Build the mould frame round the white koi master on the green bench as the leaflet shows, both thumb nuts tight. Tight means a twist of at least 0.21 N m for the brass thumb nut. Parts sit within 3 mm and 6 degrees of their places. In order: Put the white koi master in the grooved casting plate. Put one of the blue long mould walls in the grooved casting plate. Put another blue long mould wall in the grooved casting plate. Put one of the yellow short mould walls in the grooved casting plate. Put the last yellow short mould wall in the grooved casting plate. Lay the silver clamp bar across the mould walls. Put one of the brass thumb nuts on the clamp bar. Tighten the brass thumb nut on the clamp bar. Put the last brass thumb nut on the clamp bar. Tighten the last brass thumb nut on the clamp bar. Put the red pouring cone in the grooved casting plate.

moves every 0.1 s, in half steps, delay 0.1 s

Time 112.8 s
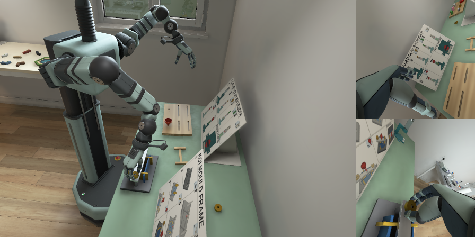C537 R471674384500600500429500429022t513521605i518557607m502556608r491534556e451576408 L521615522500600500410500544081t513510603i518411604m503411605r489410602e477568593

R499502496500524500500t505512497i500496500
hold
hold
hold
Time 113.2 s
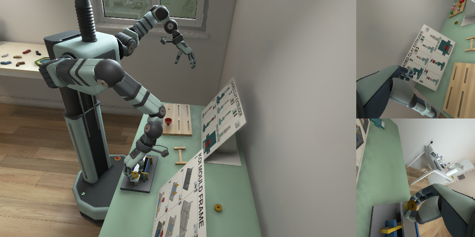C537 R471674384500600500419500441022t513521605i519557608m502556608r491534556e452578408 L520615522500600500410500544081t513510603i518411604m503411605r489410602e477568593

Rt501501500i500498500m500498500
Rt500501500i500499500m500499500
Rt500499500i500501500m500501500
hold
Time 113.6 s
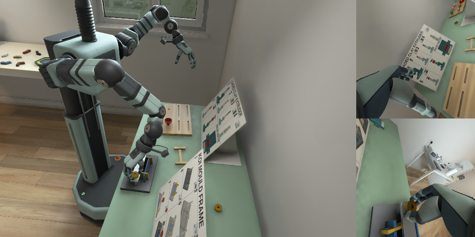C537 R471674384500600499419500441025t512519605i519557608m502556608r491534556e452578408 L520615522500600500410500544081t513510603i518411604m503411605r489410602e477568593

Rt501500500i500502500m500502500
R497500500t501500500i499502500
Rt501497499i499505499m499505499
Rt501493499i500507498m501508498
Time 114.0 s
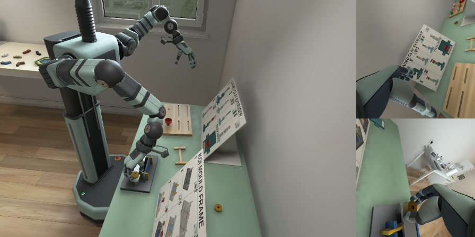C537 R471674384500600500419500441029t513518605i518560607m502559608r491534556e452578408 L521615522500600500410500544081t513510603i518411604m503411605r489410602e477568594

Rt500493499i501505498m502506497
Rt499497500i502502499m503502498
Rt499501500i501499499
Rm502499500
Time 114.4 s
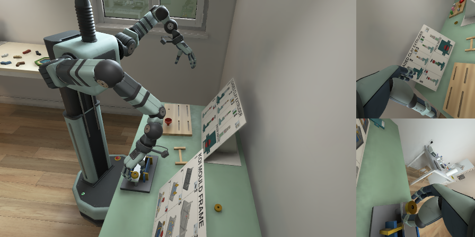C537 R471674384500600500419500441039t513513604i519564606m504564606r491534556e452578408 L520615522500600500410500544081t513510603i518411604m503411605r489410602e477568594

R497500500500492500500t500503500
R497500500500472500500
R497498500500446500500
R497498500500418500500t500501500
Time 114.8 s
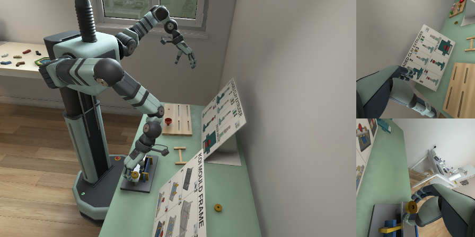C537 R471674384500600500432500426035t513515604i519563605m505563606r491534556e451575408 L521615522500600500410500544081t513510603i518411604m503411605r489410602e477568594

R497498500500400497500i501499500
R497498500500392497500
R499498501499390499500
R499500501499390499500
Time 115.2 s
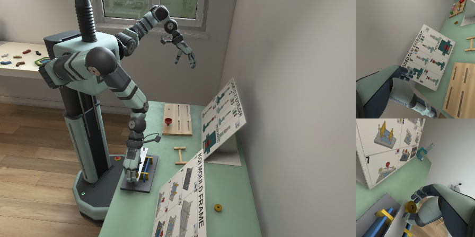C537 R471674384500600500501500400034t513516604i520562605m505563606r491534556e446566407 L520615522500600500410500544081t513510603i518411604m503411605r489410602e477568594

R499498499499396499500
R497498497499406499500e441474448
R497498497499416499500
R497498497500420500500
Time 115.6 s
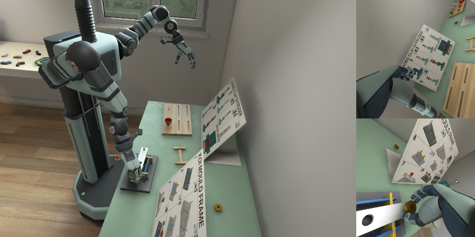C537 R471675384499600500565500424034t513516604i520562605m505563606r491534556e434561397 L520615522500600500410500544081t513510603i518411604m503411605r489410602e477568594

R499496496500422500500
R499496496500422497500
R499498496500412497500
R499500499500398500500
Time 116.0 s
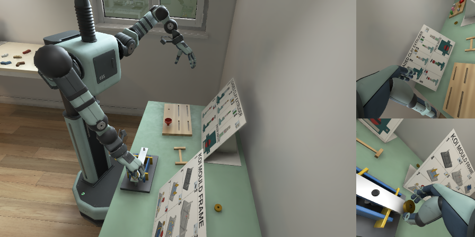C537 R471674384500600500596500472034t513516604i520562605m505563606r491534556e419562385 L520615522500600500410500544081t513510603i518411604m503411605r489410602e477568594

R499500499500390500500
R499500499500388500500
R499500499500388500500
R499500501500388500500
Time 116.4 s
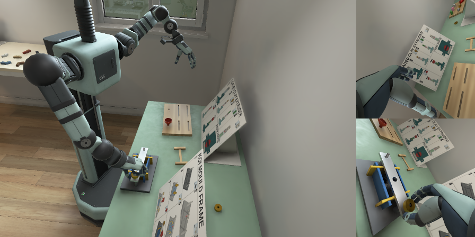C537 R471674383500600500587500549034t513516604i520562605m505563606r491534556e419567382 L520615522500600500410500544081t513510603i518411604m503411605r489410602e477568594

R497500503500388500500
R497500503500390500500
R497500503500390500500
R497500503500390500500
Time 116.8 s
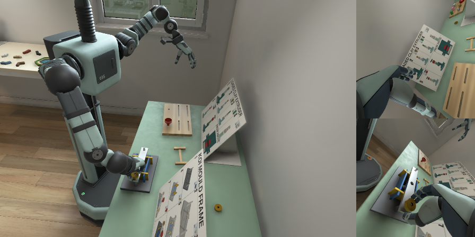C537 R471674383500600500526500597034t513516604i520562605m505563606r491534556e430576385 L520615522500600500410500544081t513510603i518411604m503411605r489410602e477568594

R497500503500390500500
R497500503500390500500
R496500504500392500500
R496500504499390499500
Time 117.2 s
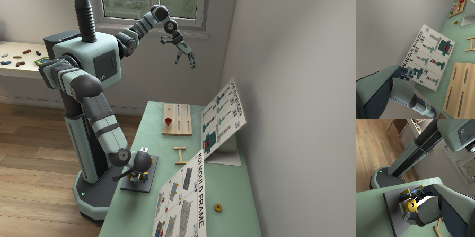C537 R471674384500600500448500586034t513516604i520562605m505563606r491534556e443585393 L520615522500600500410500544081t513510603i518411604m503411605r489410602e477568594

R497498503499410499500
R497498503499436501500
R496500501499464501500
R496500498500486500500
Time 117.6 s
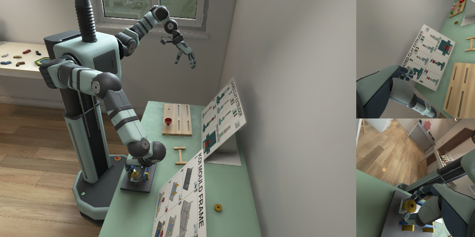C537 R471674384500600500414500550034t513516604i520562605m505563606r491534556e452587404 L521615522500600500410500544081t513510603i518411604m503411605r489410602e477568594

hold
hold
hold
hold
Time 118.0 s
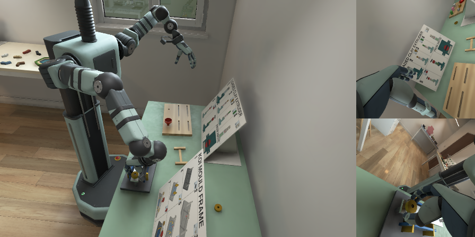C537 R471674383500600500413500549034t513516604i520562605m505563606r491534556e452587404 L520615522500600500410500544081t513510603i518411604m503411605r489410602e477568594

R497498503
R496500504
hold
hold
Rm500499499
